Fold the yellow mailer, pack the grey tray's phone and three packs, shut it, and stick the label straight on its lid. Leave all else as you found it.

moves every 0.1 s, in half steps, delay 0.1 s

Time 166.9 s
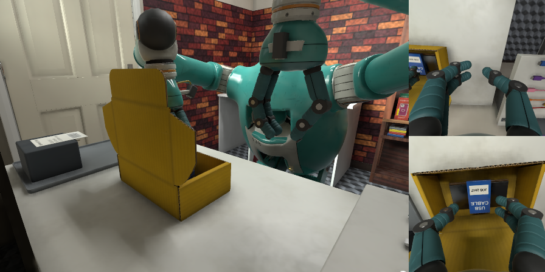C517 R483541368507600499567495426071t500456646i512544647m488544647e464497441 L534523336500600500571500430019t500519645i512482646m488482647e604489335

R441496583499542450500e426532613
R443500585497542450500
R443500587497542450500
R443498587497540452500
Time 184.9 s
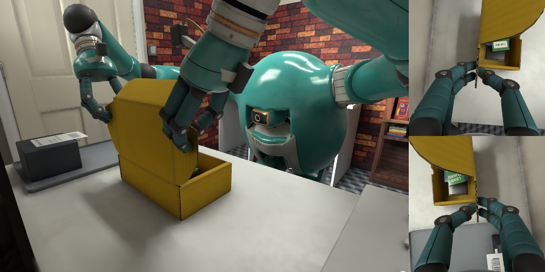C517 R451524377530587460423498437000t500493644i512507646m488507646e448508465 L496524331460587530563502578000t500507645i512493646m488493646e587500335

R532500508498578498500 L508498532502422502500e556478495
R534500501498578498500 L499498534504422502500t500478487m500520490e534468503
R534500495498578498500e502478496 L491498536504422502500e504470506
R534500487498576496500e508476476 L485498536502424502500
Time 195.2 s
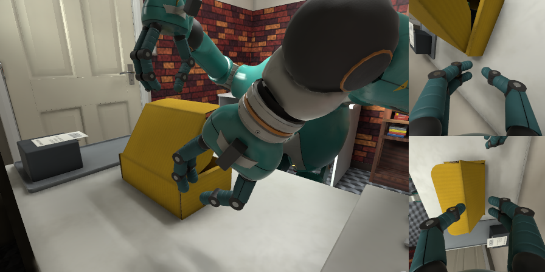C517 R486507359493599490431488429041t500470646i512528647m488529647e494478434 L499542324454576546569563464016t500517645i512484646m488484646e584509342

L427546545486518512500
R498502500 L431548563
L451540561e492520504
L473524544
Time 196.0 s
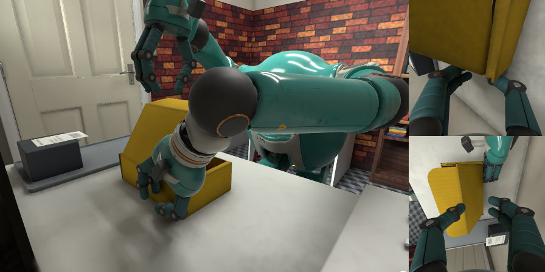C517 R486508358490599490431486429041t500470646i512528647m488529647e496478433 L481554338454577545555564446016t500517645i512484646m488484646e574516347

R504506504
R512524516
R520540528
R525544534
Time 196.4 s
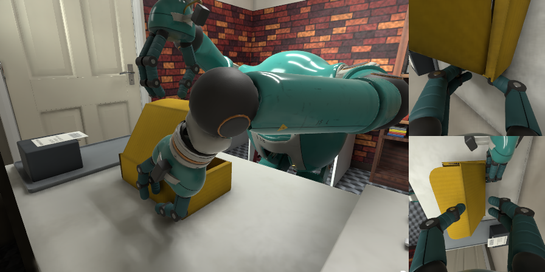C517 R488511360490599490431486429041t500470646i512528647m488529647e491479435 L481554338454577545555564447016t500517645i512484646m488484646e574516347

R531544534498500502500
R534542533494500506500e453510535
R532538530488500512500e459502537
R528542528480500520500 L500500500
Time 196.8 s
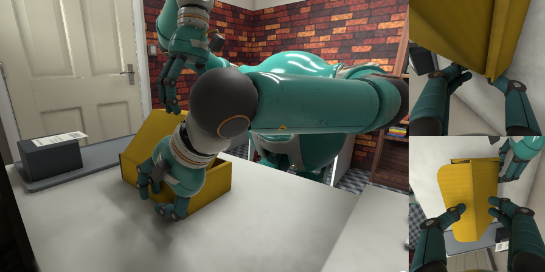C517 R494520367486598486431481430040t500471645i512528647m488529647e479482442 L481554338454577545555564447016t500517645i512484646m488484646e574516347

R522546522474500528500
R514548514465500535500
R506548506463500535500
R494546494484498514500t500499501
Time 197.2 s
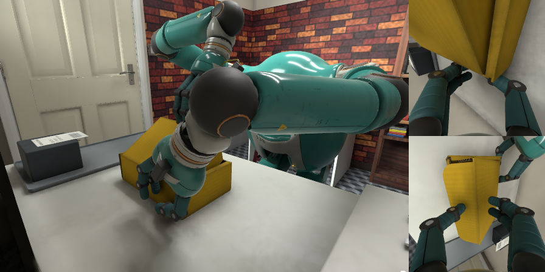C517 R498529371465587466439451438041t500470645i512528647m488529647e472482449 L481554338454577545555564446016t500517645i512484646m488484646e574516347

R484540484504498494500
R486524486
hold
Rt500503499
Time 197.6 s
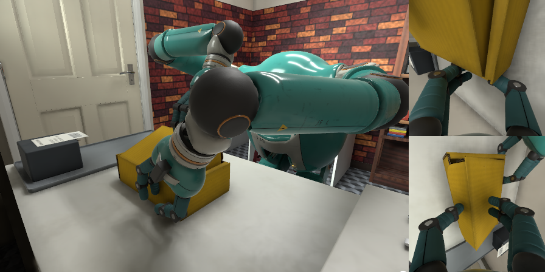C517 R496536369465587464439450438044t500467646i512528647m488529647e470486449 L481554338454577545555564447016t500517645i512484646m488484646e573516347

Rt500504499
R496500494
R492488492t500505500
R490476488e508484498
R486472484500502500500t500507499
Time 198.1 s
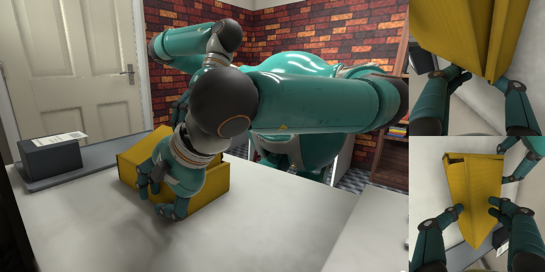C517 R496534369465587464439450438045t500466646i512528647m488529647e470486449 L481554338454577545555564447016t500517645i512484646m488484646e573516347

R486476484t500508499
R484482482t500508499 Li500499501
R484486482t500508499
R488494488
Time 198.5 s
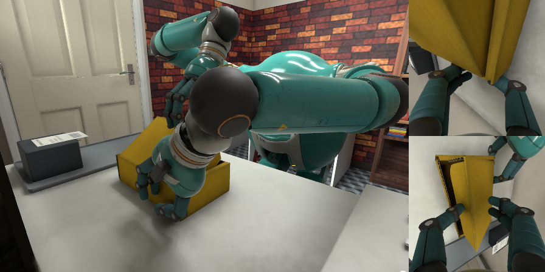C517 R493529366465587465439451438042t500470645i512528647m488529647e472483449 L481554338454577545555564447016t500517645i512484647m488484646e573516347

hold
hold
Rt500503500
Li500499500
R498510496500500500500t500502500
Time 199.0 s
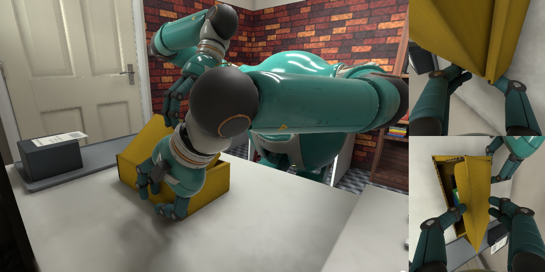C517 R493529366465587465439450438039t500473645i512528647m488529647e472483449 L481554338454577545555564447016t500517645i512484647m488484646e573516347

R502522500502498498500
R504532502506498496500t500501500
R502534504506498494500
R502532504506500494500
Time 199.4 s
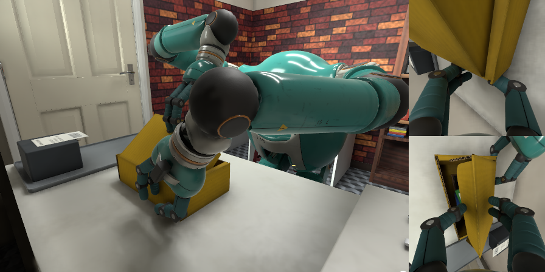C517 R494533366467588467438453437039t500473645i512528647m488529647e471486448 L481554338454577545555564447016t500517645i512484647m488484646e573516347

R504530506504500496500
R508528510504498496500t500506499i500495499m500495499
R510526514
R514520518510500492500t500503500i500498500m500498500
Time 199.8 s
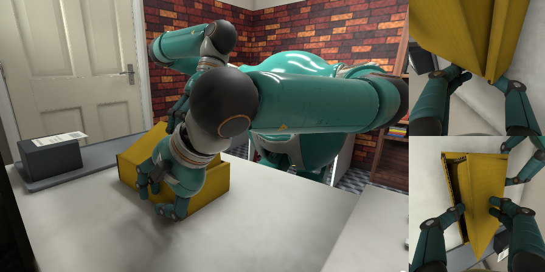C517 R495539368470590468438456435041t500471646i512530646m488530647e470489448 L481554338454577545555564447016t500517645i512484647m488484646e573516347

R518510520522500480500t500499500i500499500m500499500e504504494
R514506514535500467500t500499500i500499500m500499500e510510484
R502508502545500459500e520520470
R498514496539498463500
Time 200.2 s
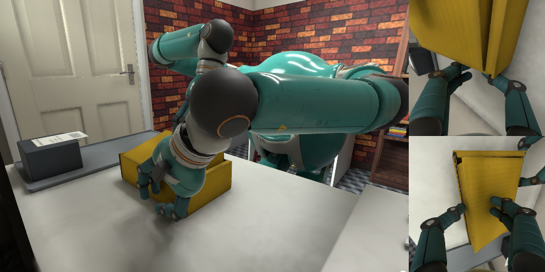C517 R498541371481596480433473431043t500471646i512532647m488532647e471490447 L481554338454577545555564447016t500517645i512484647m488484646e574516347

R500522498524498474500
R502520500512500488500i500498500
Rm500498500
Ri500498500
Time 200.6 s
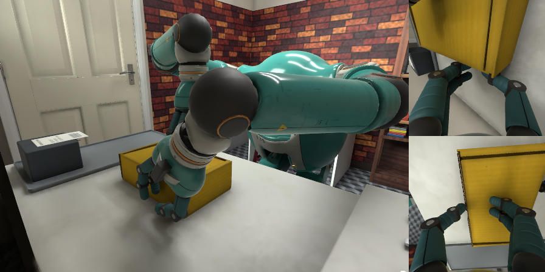C517 R498543371499600498431498428042t500471646i512530646m488531647e474494442 L481554338454577545555564446016t500517645i512484647m488484646e574516347

R502510502504498496500
Ri500497500
Rm500498500
Rt500501500i500498500
